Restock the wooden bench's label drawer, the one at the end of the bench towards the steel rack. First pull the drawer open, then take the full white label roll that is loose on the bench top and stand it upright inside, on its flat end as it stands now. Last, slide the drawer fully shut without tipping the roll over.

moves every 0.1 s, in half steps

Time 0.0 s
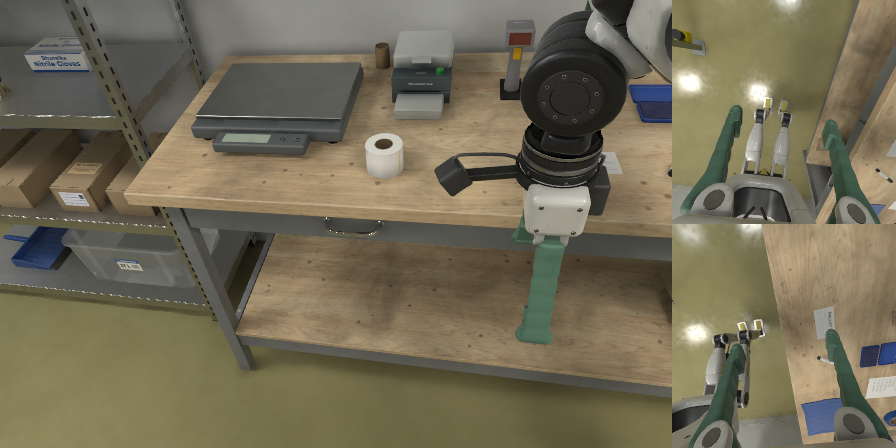C544 R590613443500600500522500598124e663523454 L542618344500600500521500598124e544526271

hold
R492506501497498506500
R479516503493496515500
R464528506490496525500
R454536508487494530460
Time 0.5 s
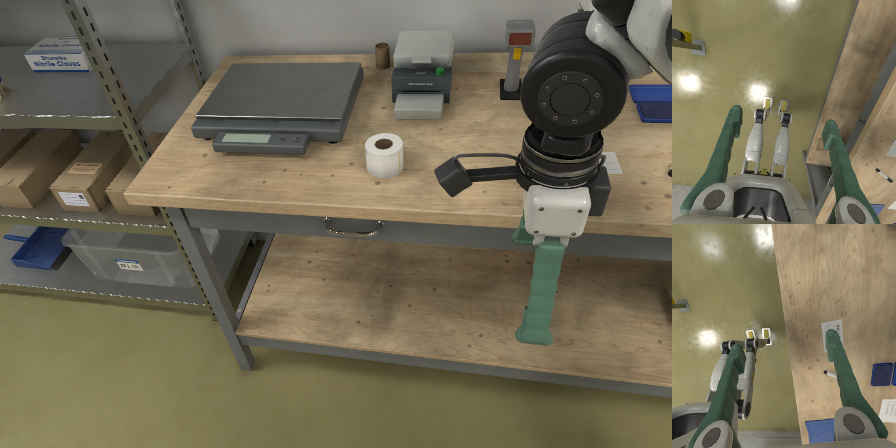C544 R584618444486599494518509598122e667531460 L542618344500600500521500598124e544526270

R444542507486492534460
R436544506486492536460
R431548503488492536460
R425552500490492535460e508596538
R419556499494492534463e500564524
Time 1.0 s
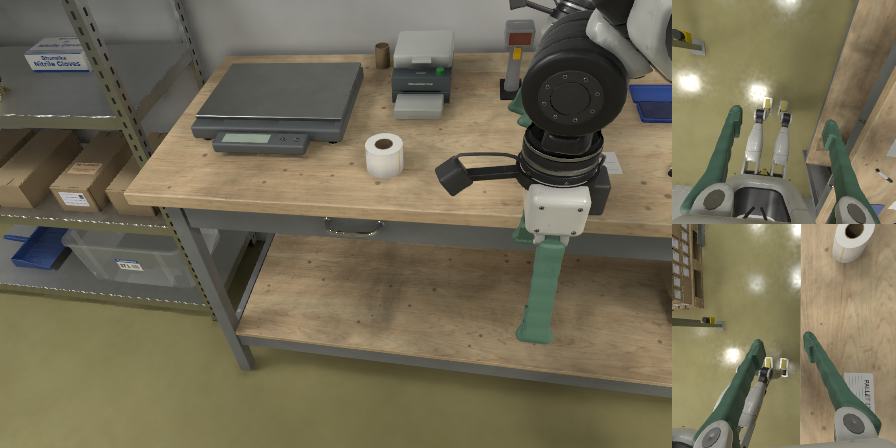C544 R565631444457588479504525597054e672561475 L542618344500600500521500598124e544526270

R413560498496494534500
R410562495499494530500
R410564493504494527500
R410566493506496523500
R408564491509498520500
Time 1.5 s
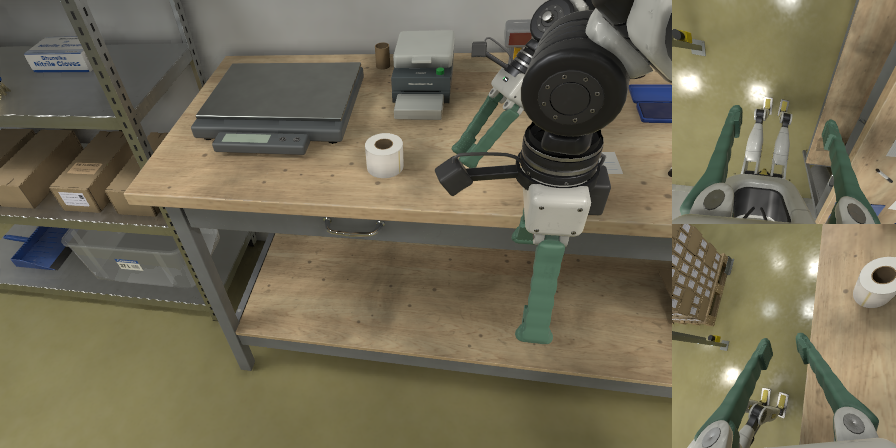C544 R540649442438575477492524597038e661581482 L542618344500600500521500598124e544526271

R411564489514500514500
R413562487518502511500e412622503
R413562487521502508500e406614492
R413562485523502506500e402606481
R413566485526504504500e398598469
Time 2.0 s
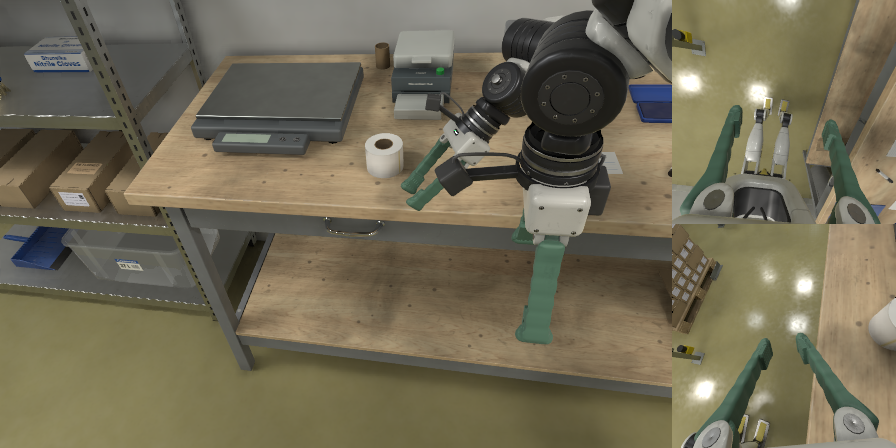C544 R518665438432573487490508599038e636613482 L542618344500600500521500598124e544526271

R413568487530506503500e397588460
R418568494536506502500e406576456
R427568500538508500500e415566451
R436562506538510500500
R446556509540510501500
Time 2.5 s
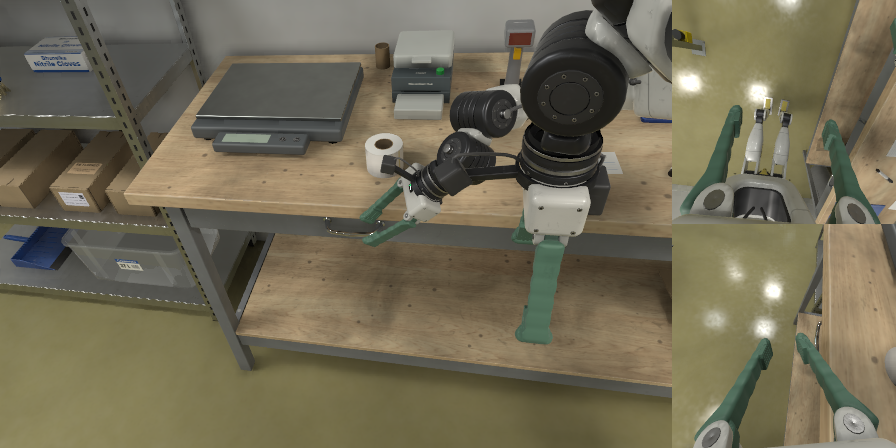C544 R495684437432571517496473596038e612633470 L542618344500600500521500598124e544526271

R457550515540508501500
R466546519538508500500
R474542520538510500500e459502479
R480536521537510498500e454486484
R486532524535510498500
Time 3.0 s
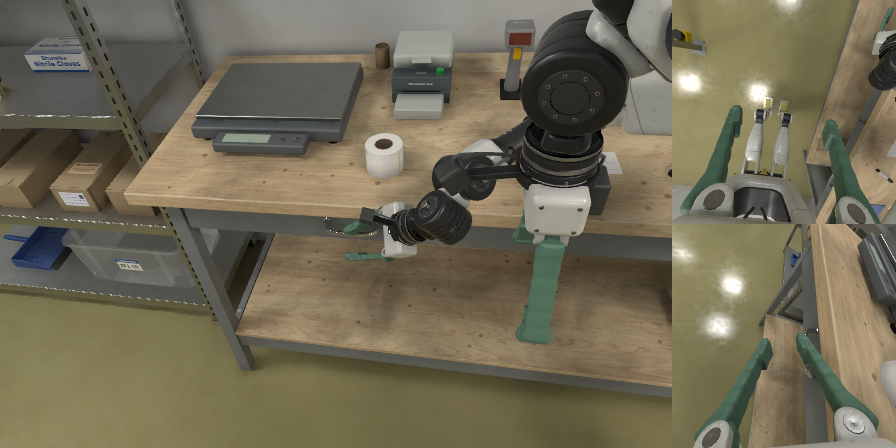C544 R486696441435561546502441581038e599637461 L542618344500600500521500598124e544526271

R490530525535508500500
R494530525536508500500
R495528528537510498500
R497526530537510496500
R501524529537510496500
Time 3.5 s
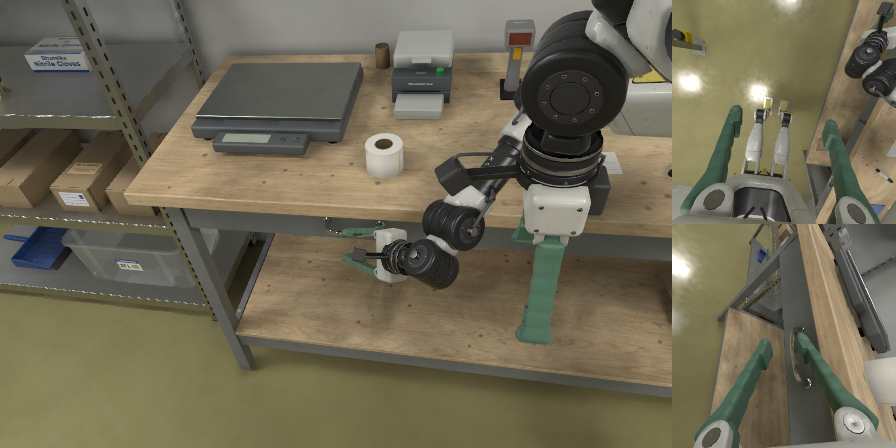C544 R484703449441541569507417556038e583631453 L542618344500600500521500598124e544526271

R502520525533508497500
R505516521527508498500
R504510515518506499500
hold
hold
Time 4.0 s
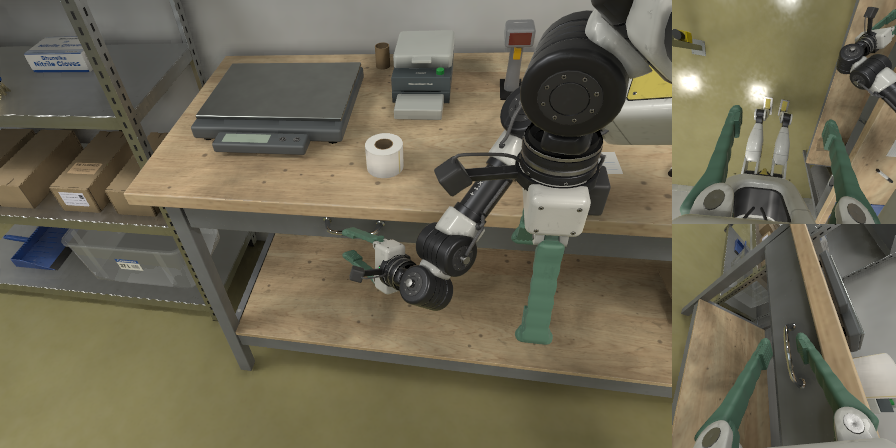C544 R485706452444528578509409539038e575632445 L542618344500600500521500598124e544526271

hold
hold
hold
R499510520
R497518540
R496520548
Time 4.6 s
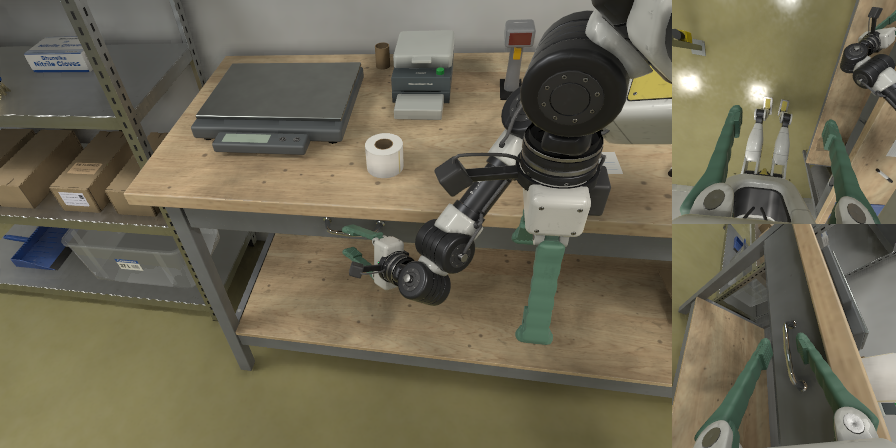C544 R484709458445529578508409540038e576632445 L542618344500600500521500598124e544526271

R494518546
R496514536
R498510524500500500462
R500506512
hold
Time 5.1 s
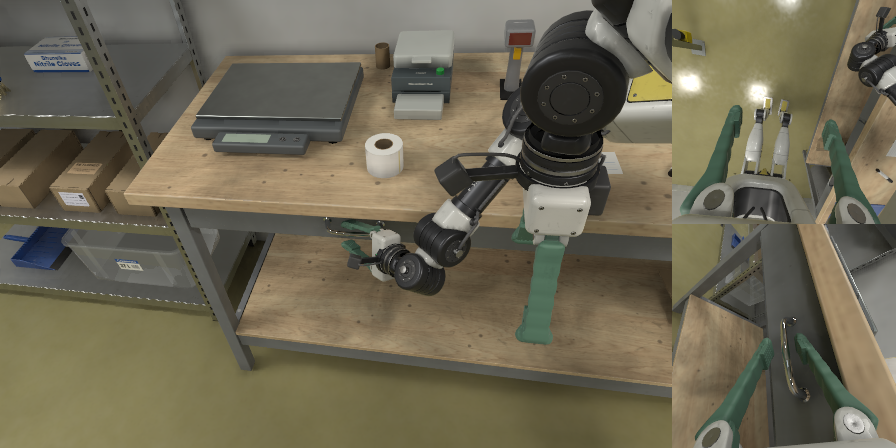C544 R484712465445528578509409539029e577632446 L542618344500600500521500598124e544526271

hold
R500500500
hold
hold
hold
hold
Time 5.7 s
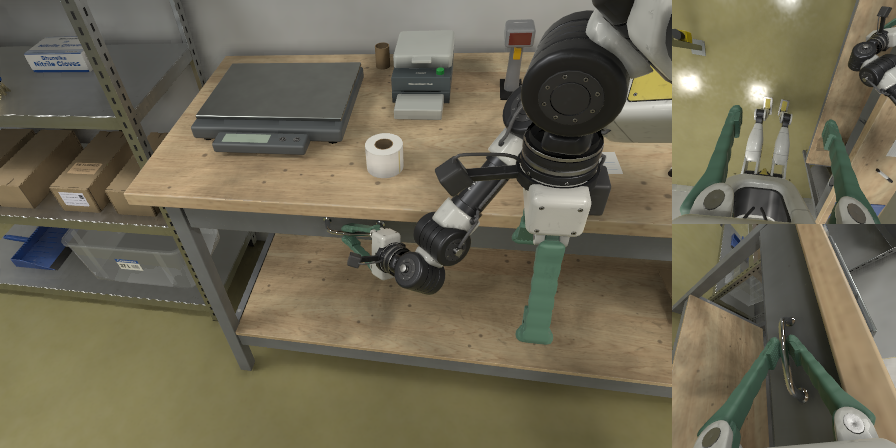C544 R484711466445528578509409539010e577632446 L542618344500600500521500598124e544526271

R495502471
R487500443
R478500403
R472500376
R470500367
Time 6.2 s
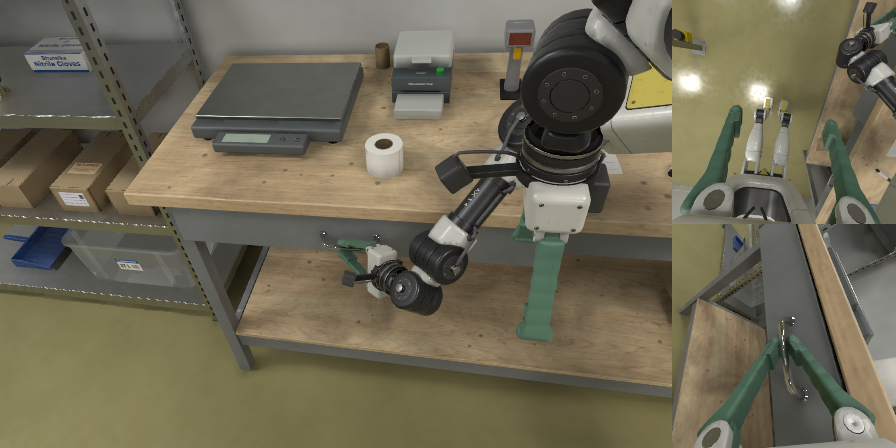C544 R480711451445528579509408539010e573636438 L542618344500600500521500598124e544526271

R472500378
R475500386
R475500386
R473500384
R474500380
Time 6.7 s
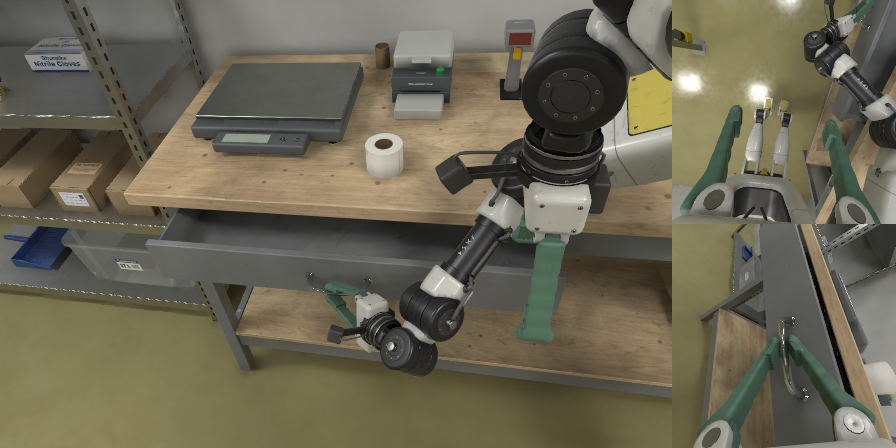C544 R474711421446528579509408539010e566643416 L542618344500600500521500598124e544526271

R473500382
R475500392
R483500420
R488500449500496500534
R494500477
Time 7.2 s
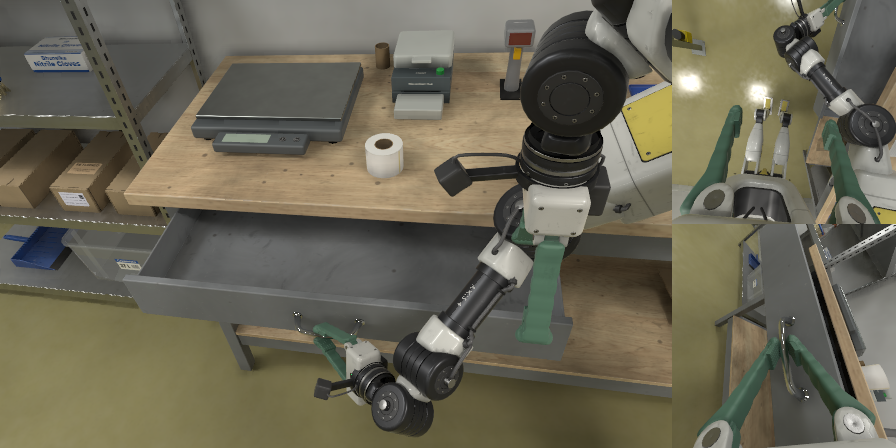C544 R469711397445528579509408539012e562645394 L542618344500600500521500598124e544526271

hold
R500500498
hold
hold
hold
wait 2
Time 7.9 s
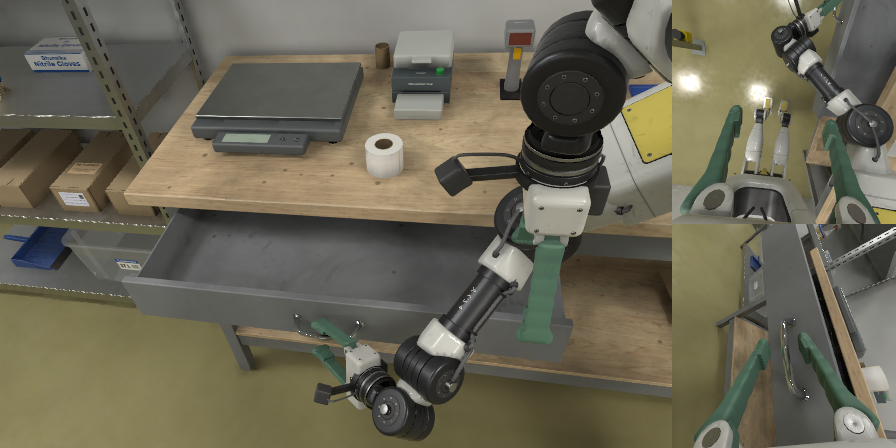C544 R468711396444528578508408539045e562645394 L542618344500600500521500598124e544526271

R498490473
R496476449498500500500
R494464448496502501500
R495456467492504501500
R493448503482506501500
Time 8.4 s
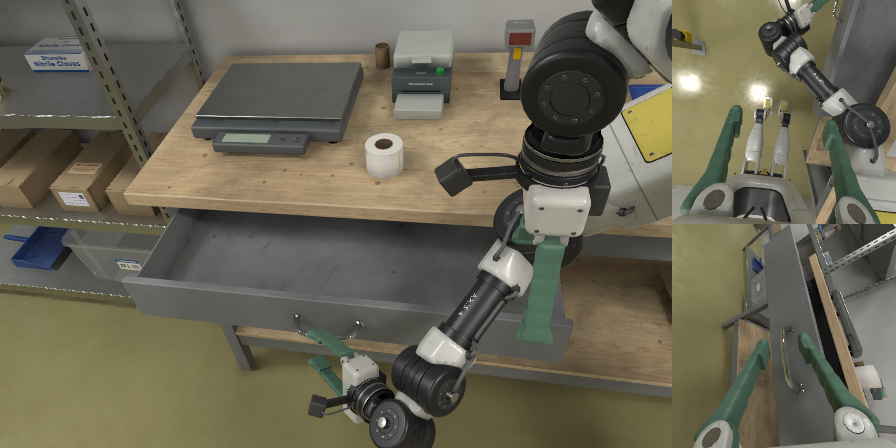C544 R468704386445531578509410542045e561643390 L542618344500600500521500598124e544526271

R492438537471508503540
R494430560467510503540
R496426570465512502540
R502428575467510501540
R507436576470508497540
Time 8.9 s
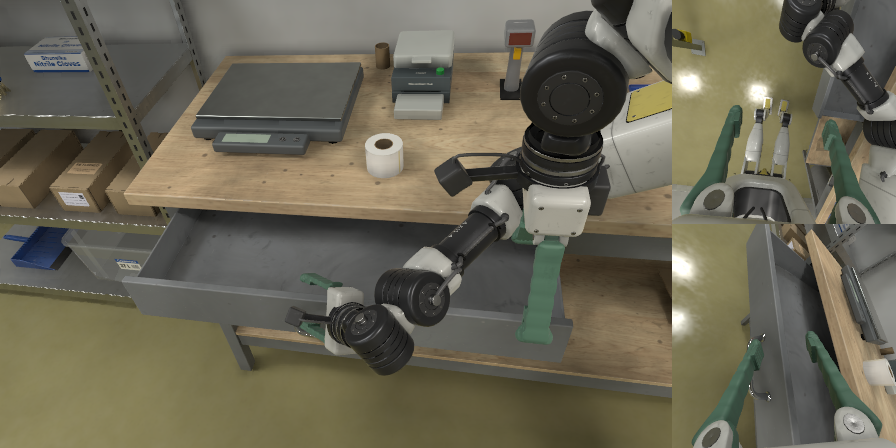C544 R466687399451551570515425565068e565641415 L542618344500600500521500598124e544526270

R511448577472506495540
R515458578477506494535
R521464579479504492500
R525470579479504490500
R529474582481504491500
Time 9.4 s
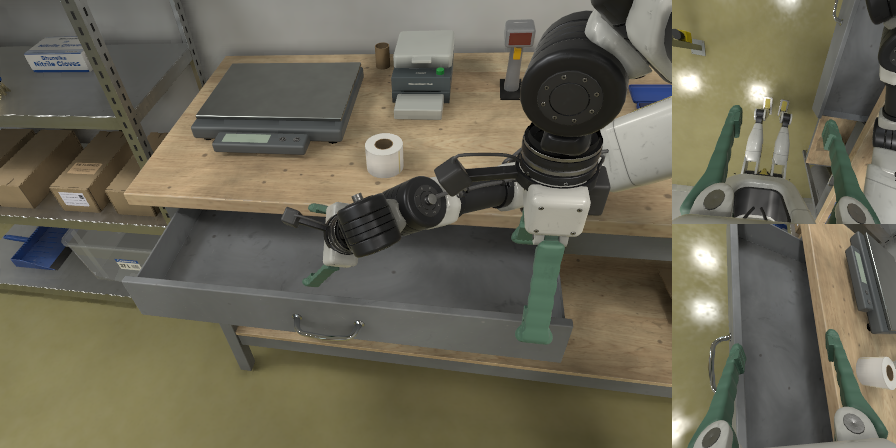C544 R471673423458572555513445582124e575650425 L542618344500600500521500598124e544526270

R533476583481504493500e525530496
R540476588481504495500e522530490
R544476590480506497500e518524491
R547478593480510499500
R551482592480510501500
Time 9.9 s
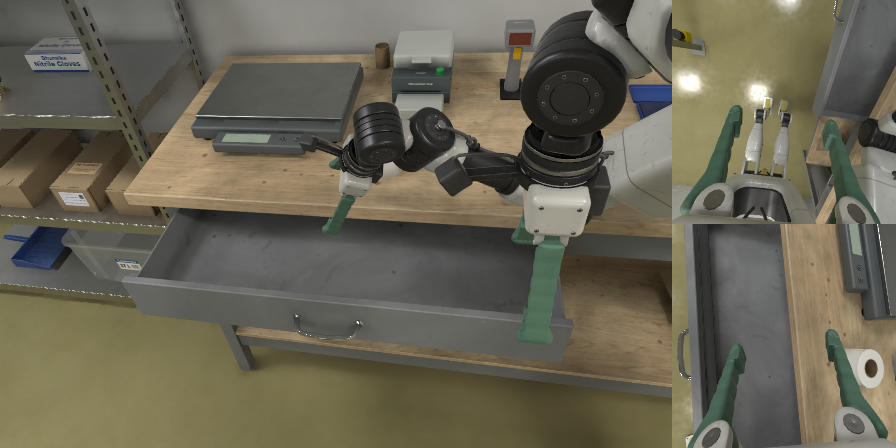C544 R482666447464584541515462591124e581658422 L542618344500600500521500598124e544526270

R556484590479512505500
R556486589481514507500
R558486589480516509500
R562490588480518511500
R565492584482520513500
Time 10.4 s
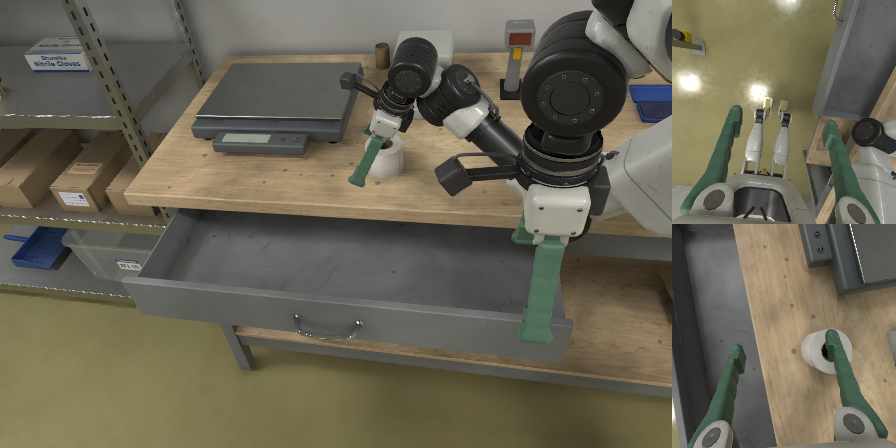C544 R499662473461588526528484595124e583660420 L542618344500600500521500598124e544526270

R564496580483522515500
R556498566485520516500
R544498550490516512500
R522498528
hold
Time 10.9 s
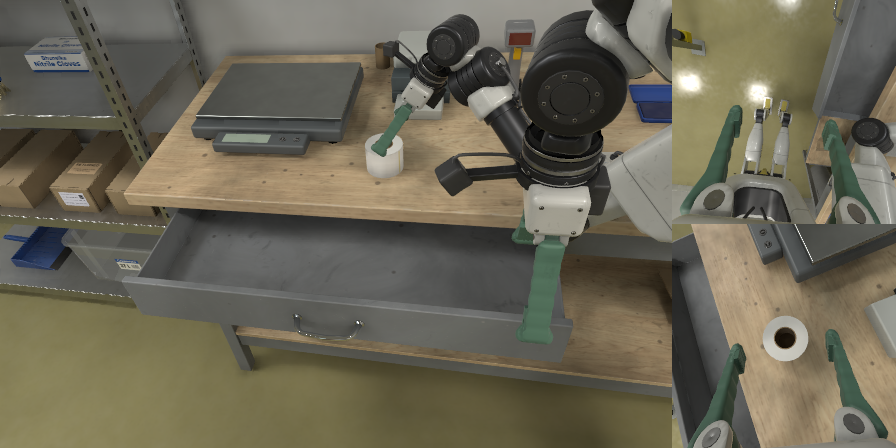C544 R512662488454586521543500590124e583661419 L542618344500600500521500598124e544526270

R498500500500502500500
hold
R500498500
hold
hold
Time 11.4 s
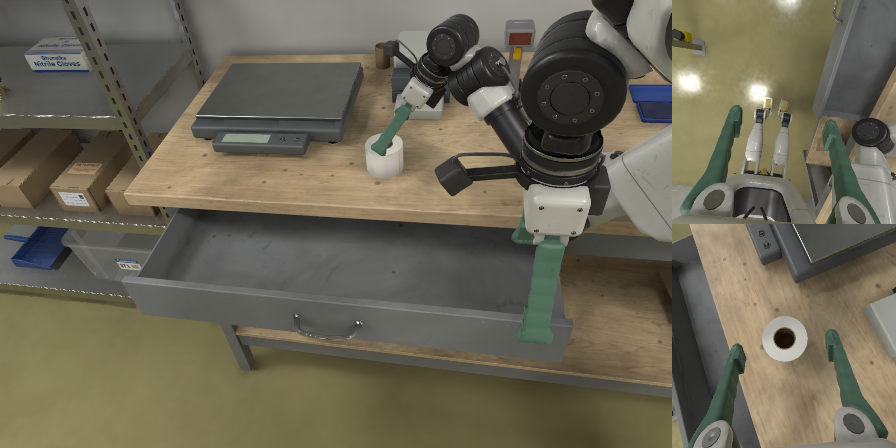C544 R512662488454586522543500590124e584661419 L542618344500600500521500598124e544526271

hold
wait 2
R491526503500500500492
R485554508
R480566509
R480564511
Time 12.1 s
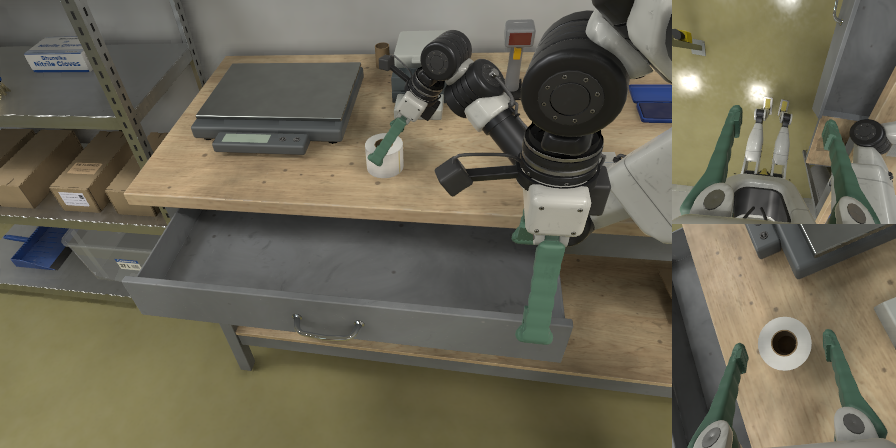C544 R510670489454586522543500590117e586664419 L542618344500600500521500598124e544526271

R485552508
R489534504502500500460
R495518503502500500460
R498508502500500500460
R500502500500500500460
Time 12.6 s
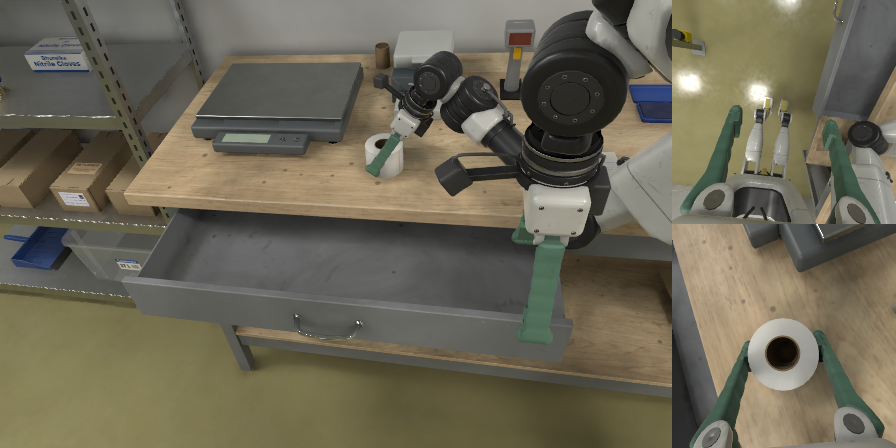C544 R507680491455586522543500590088e589665419 L542618344500600500521500598124e544526271

R500500498500500500490
R500500500500500500490
R500500500500500500490
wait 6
R500502500
hold
hold
R495478491
R489456480
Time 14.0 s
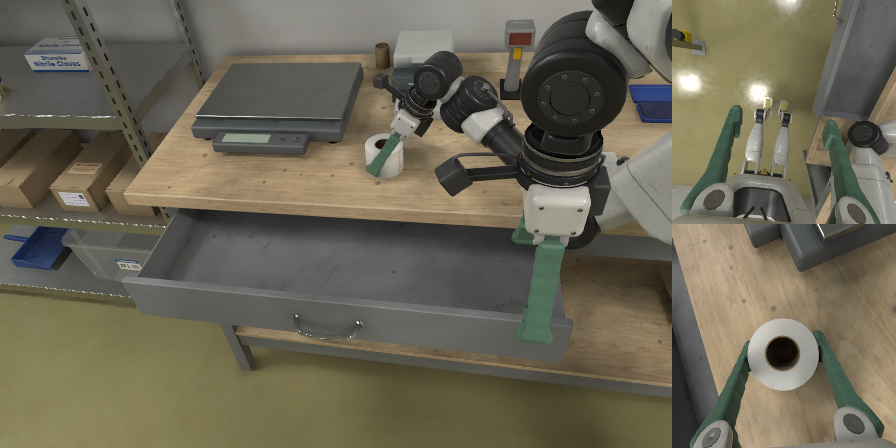C544 R506679490455586522543500590087e588665419 L542618344500600500521500598124e544526271

R473456455500498500500
R459470428
R450484410
R449496406500498502500
R447502406
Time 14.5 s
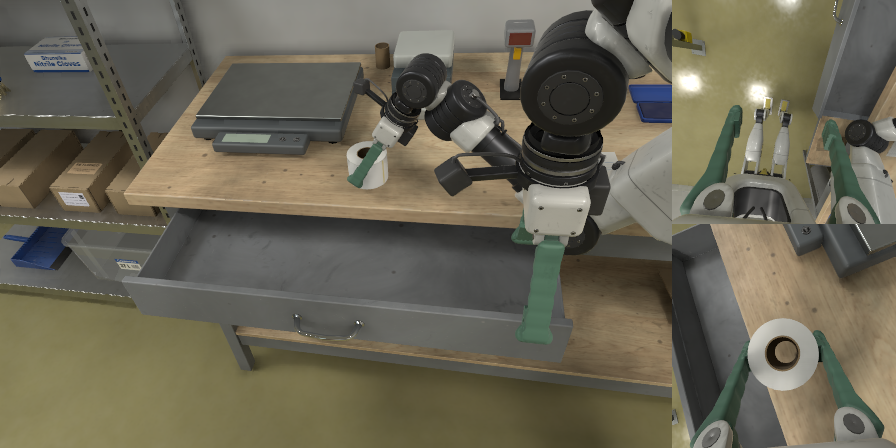C544 R495672471455586522543499590087e587665415 L542618344500600500521500598124e544526271

R445502406498496502500
R445506404
R447514406
R453538417500498500500
R461562431
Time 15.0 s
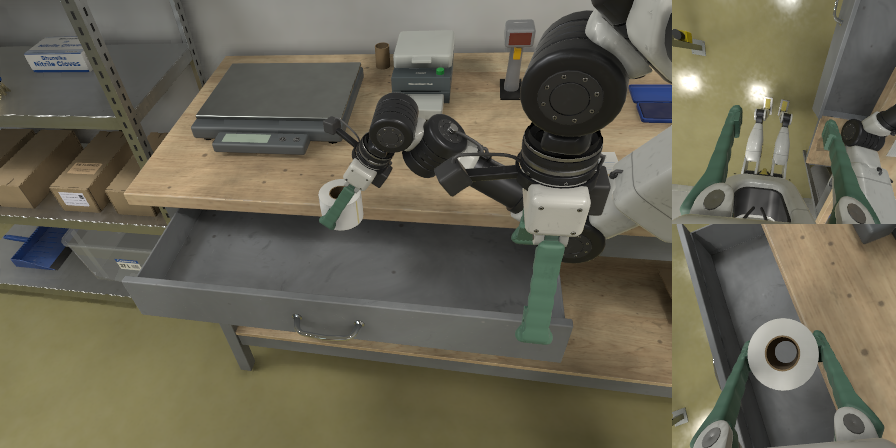C544 R481677445454586521541499591087e585665412 L542618344500600500521500598124e544526271

R473584453
R482598475
R490606488
R495604493500498502500
R498590498
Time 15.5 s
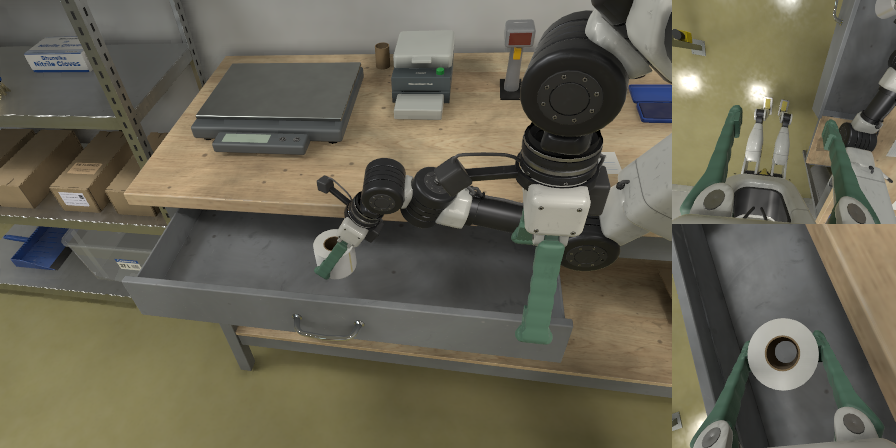C544 R476703437454586521540500592087e591670410 L542618344500600500521500598124e544526271

R498568500
R500536500
hold
hold
hold
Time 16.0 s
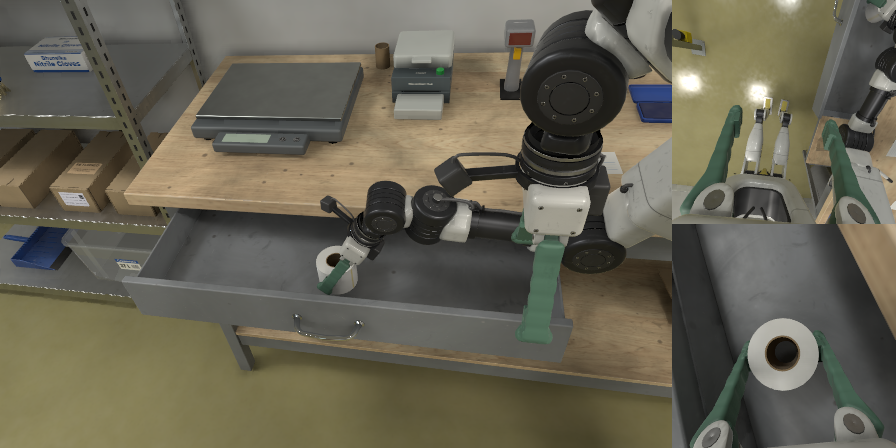C544 R475713437453586520540500592087e593671410 L542618344500600500521500598124e544526271

R500512500
R500526502
R500524500
R502514500
R502508500
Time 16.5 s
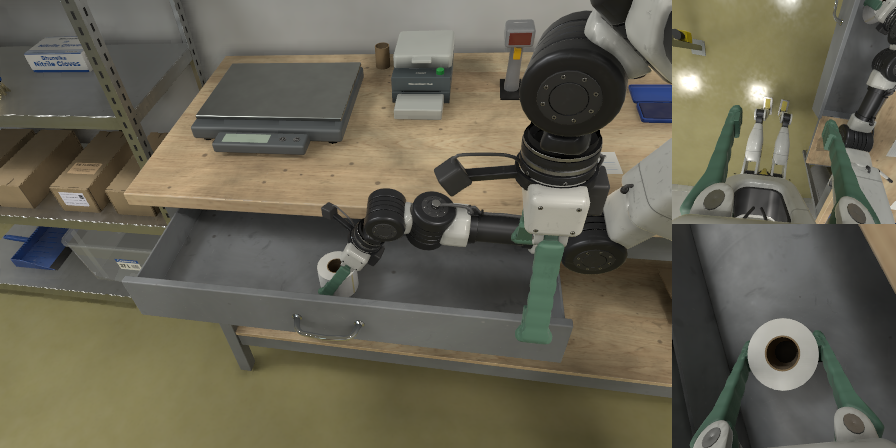C544 R475718437454586520540500592087e593671409 L542618344500600500521500598124e544526271

R500506500500500500521
hold
hold
R500502500
hold
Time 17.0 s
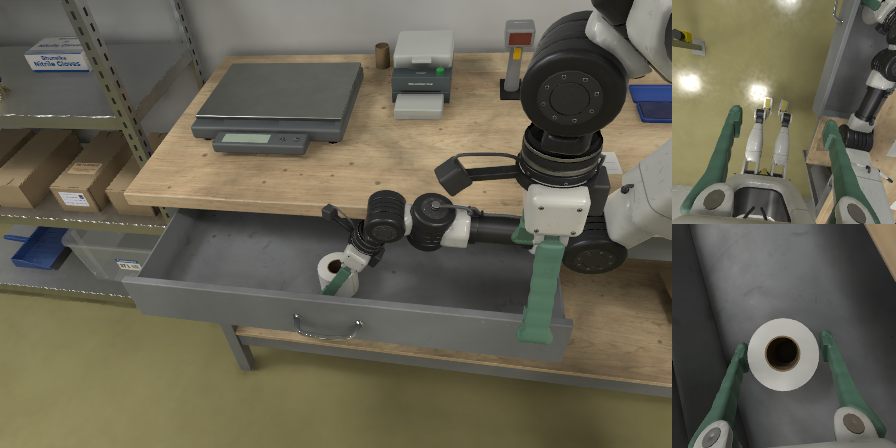C544 R475718437454586520540500592108e593671409 L542618344500600500521500598124e544526271

hold
hold
hold
R500472500
R500442500
R497416495
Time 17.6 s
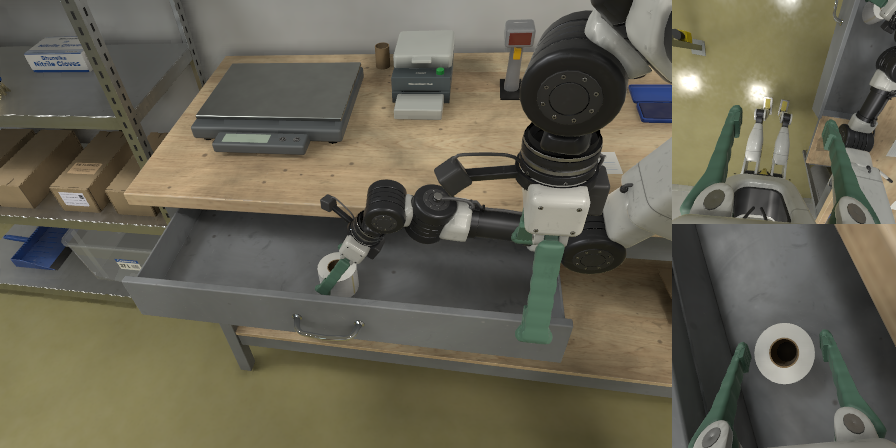C544 R476710437453586520540500592108e593671410 L542618344500600500521500598124e544526271

R496404487504498499500
R498400475509496497500
R503408460511496496460
R511428437513496494460
R520452418515494494460
